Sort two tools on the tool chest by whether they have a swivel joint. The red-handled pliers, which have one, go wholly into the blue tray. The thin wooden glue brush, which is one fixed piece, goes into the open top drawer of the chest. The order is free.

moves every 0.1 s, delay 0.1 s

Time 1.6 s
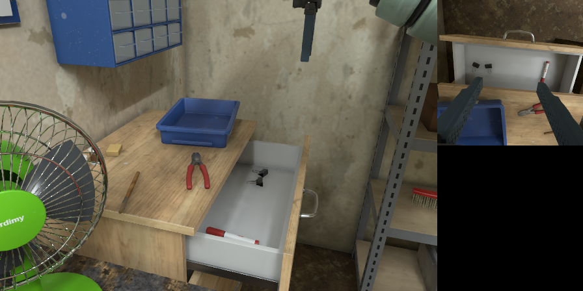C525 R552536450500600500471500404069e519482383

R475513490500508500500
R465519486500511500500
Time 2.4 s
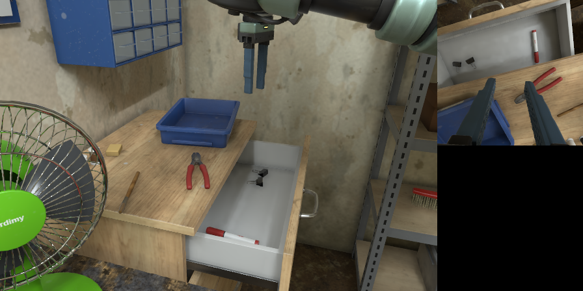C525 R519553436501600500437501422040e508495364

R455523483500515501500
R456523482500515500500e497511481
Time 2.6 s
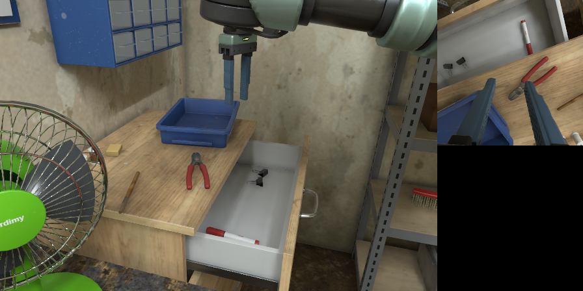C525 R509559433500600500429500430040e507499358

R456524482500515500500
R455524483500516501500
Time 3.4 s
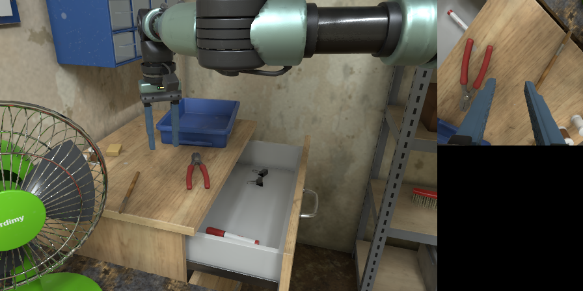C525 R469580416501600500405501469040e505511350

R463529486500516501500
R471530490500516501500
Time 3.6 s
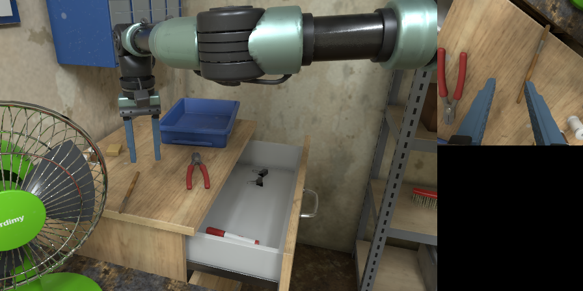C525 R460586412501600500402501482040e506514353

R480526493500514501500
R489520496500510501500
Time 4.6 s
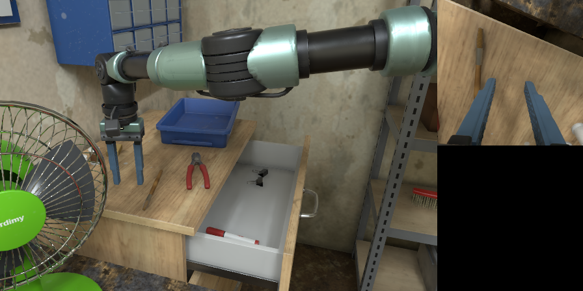C525 R453597410500600500400500501040e507521360

R525500504500503500500e497496481
R528501504500503500500
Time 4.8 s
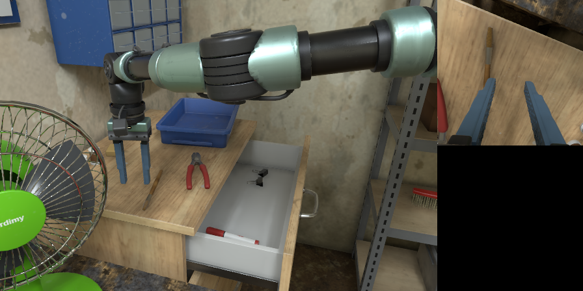C525 R457597411500600500400500503040e507521356

R521506503500502499500
R511511502
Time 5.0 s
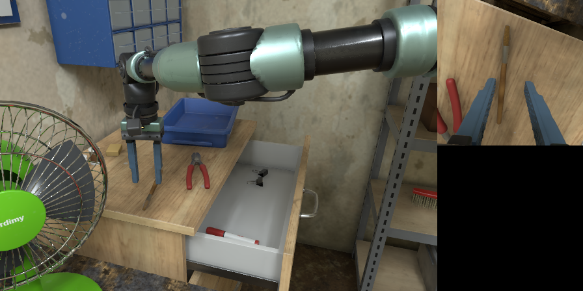C525 R463598411499600500400499505040e506520352

R504513501
R501512500500501500460
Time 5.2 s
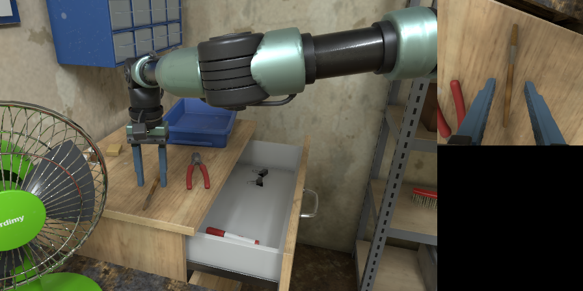C525 R465600412500600500400500505040e506522351

R500507500
R500503500
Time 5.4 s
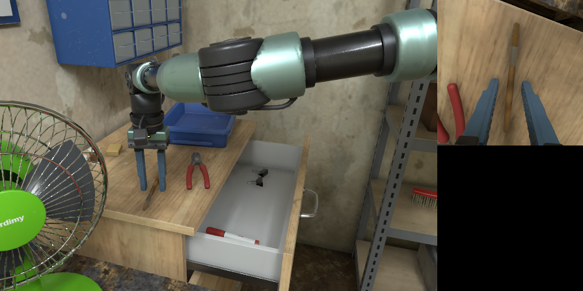C525 R465603412500600500400500506024e507523351

hold
hold
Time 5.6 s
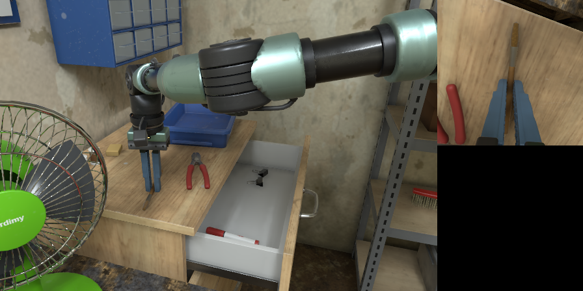C525 R465603412500600500400500506008e507524351

hold
R500490500
R500478500
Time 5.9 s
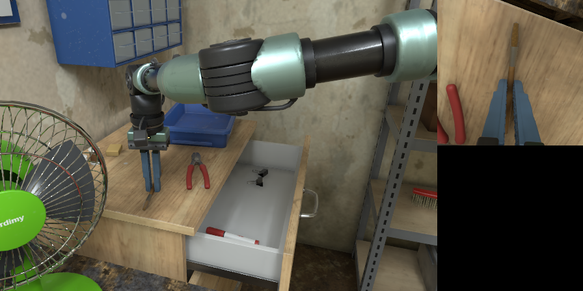C525 R465603412500600500400500506008e507524351

R501465500e497480494
R506457503e497475494
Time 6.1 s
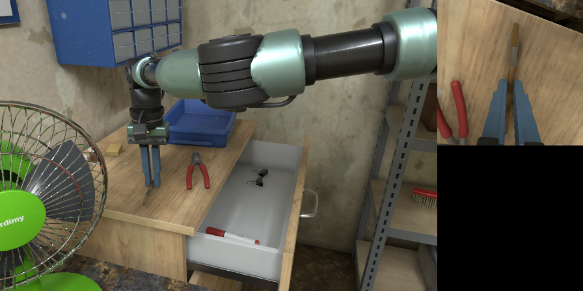C525 R465598412500600500400500506008e506521350

R519461510500502500500
R533472517500504499500
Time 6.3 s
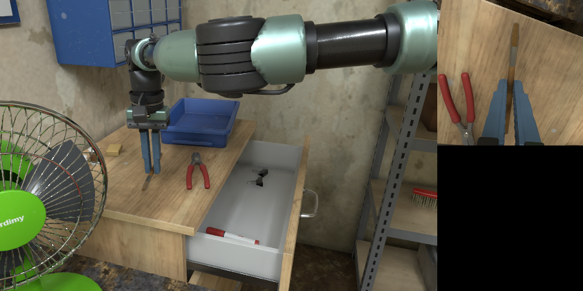C525 R466589412500600500400500506008e506516349

R542485522500504499500
R546496524500504500500
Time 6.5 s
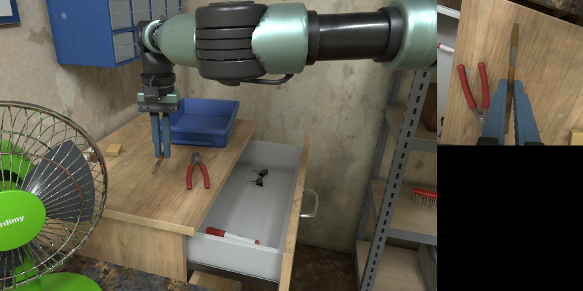C525 R473582416500600500400500509008e505513348

R548501525500505500500e500498512
R548501526500505499500
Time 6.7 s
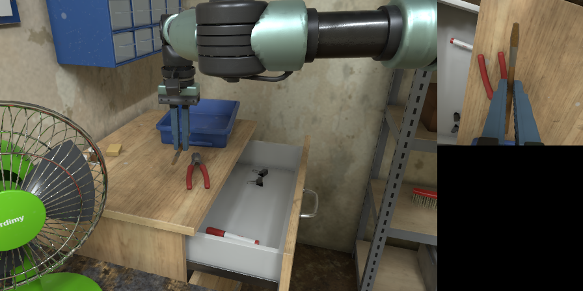C525 R486581423499600500401499513008e505512351

R548500525500505499500
R548500524500505500500
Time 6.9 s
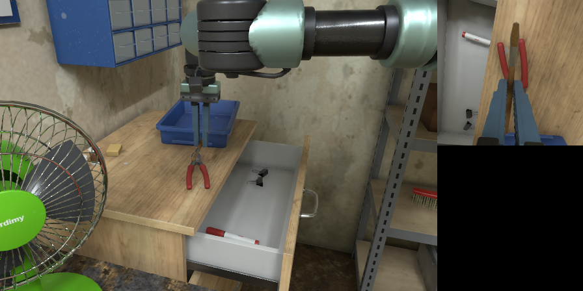C525 R494581427500600500401500516008e505512353

R547500524500505500500
R547501525500505499500e505500528
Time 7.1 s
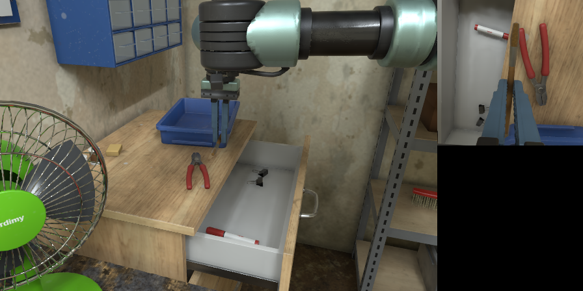C525 R505581433499600500402500520008e506512358

R547504525500505499500e506499528
R544511523501505500500
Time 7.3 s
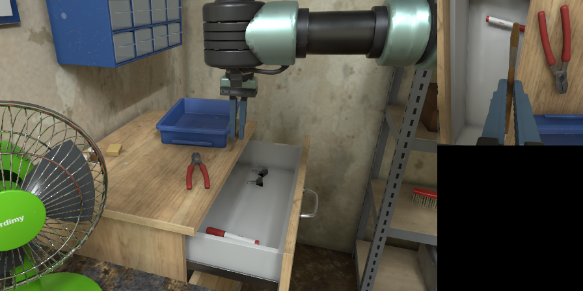C525 R515581438500600499403500524008e507513364

R532527516
R520542510500502499500
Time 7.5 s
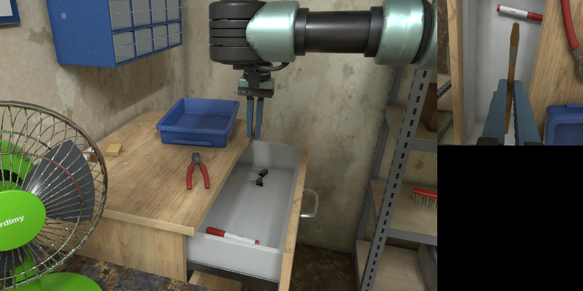C525 R525584444500600500404500528008e509513371

R509550505e507525509
R502552502e507524505
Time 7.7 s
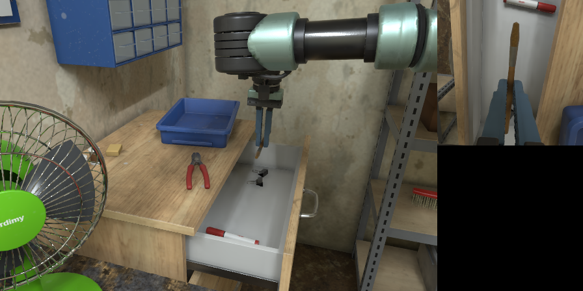C525 R530593446500600499404500529008e510519374

R500550500e507524503
R500546500e507522502
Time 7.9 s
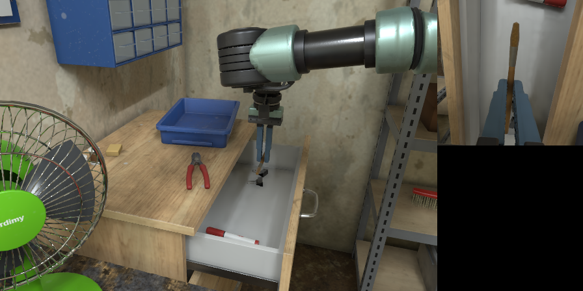C525 R531605446501600499404501529008e512524376

R500534500
R500521500
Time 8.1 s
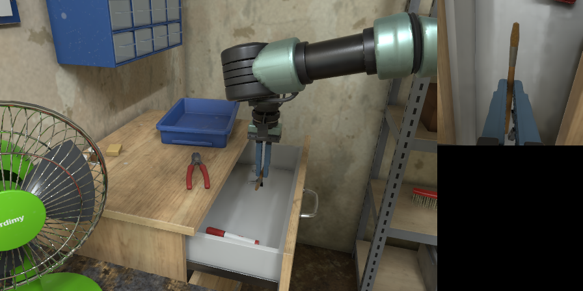C525 R531615446501600500404501529008e514529377

R499510500
hold
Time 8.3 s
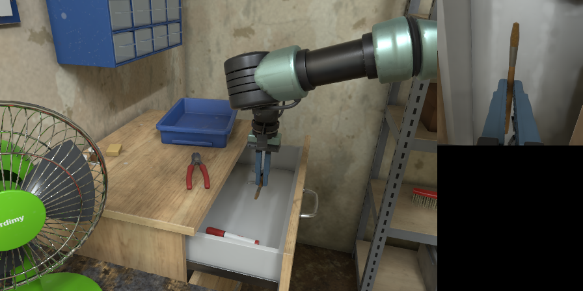C525 R531620446500600500404500529008e515532377

hold
hold
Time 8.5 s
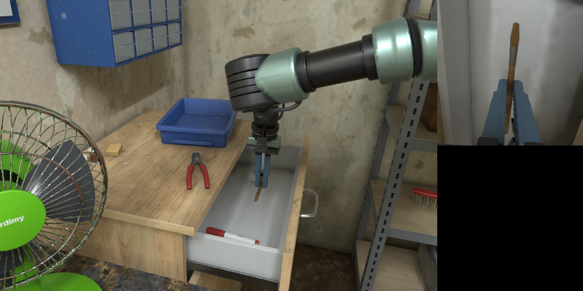C525 R531621446500600500404500529008e515533377

hold
R500510500
R500522500
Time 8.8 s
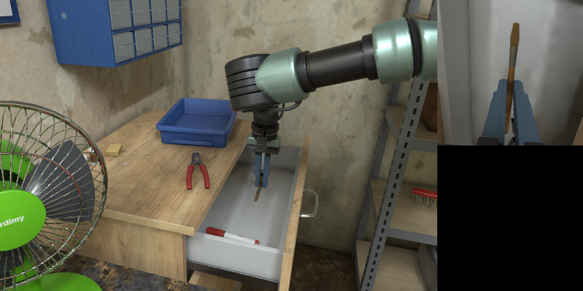C525 R531621447500600500404500529008e515533377

R500530500
R500532500
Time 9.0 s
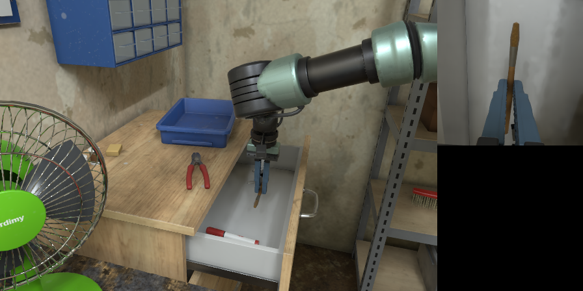C525 R531628446501600500404501529008e516535378

R500526499
R501518500
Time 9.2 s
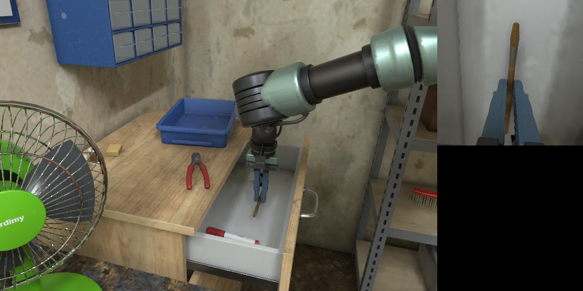C525 R531635446501600499404501529008e518539379

R500513500e503503504
R500510500e503503503
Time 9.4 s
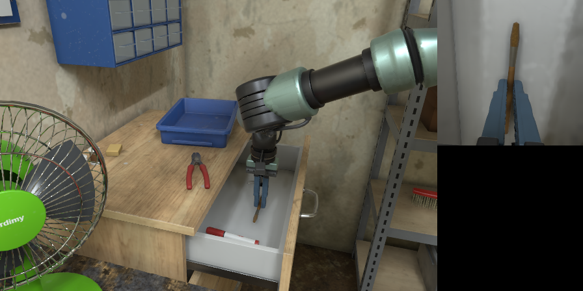C525 R531638446501600500404501529008e520542379

R500505500e502502501
hold
